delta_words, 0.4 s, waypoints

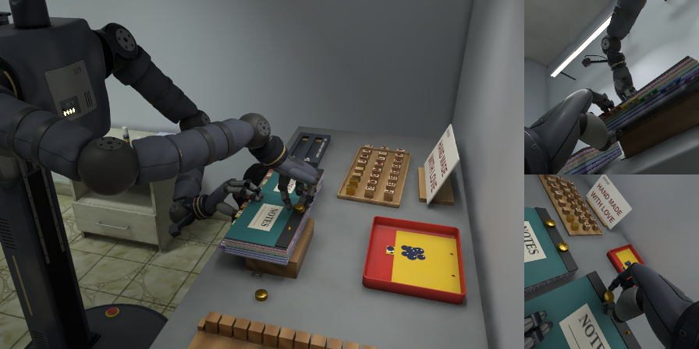R 75 543 925, 0 100 0, 98 0 20, 14, tips 15 26 124, 16 66 126, 7 45 62, -10 43 56, -22 42 51. L -25 585 989, 93 19 -30, -18 98 6, 35, tips 16 -23 124, 24 -73 125, 7 -73 124, -11 -43 56, -22 -42 51. Base. Camera 1433, -1 45 89, 100 2 0

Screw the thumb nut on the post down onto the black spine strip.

R right 1 near 1 ccw 34 open 2t500499500i501501499m500500500r500500500l501499500 L right 1 near 1 tipleft 1 close 15t506450472i497526492m499522492r500500500l501501501 B500500500
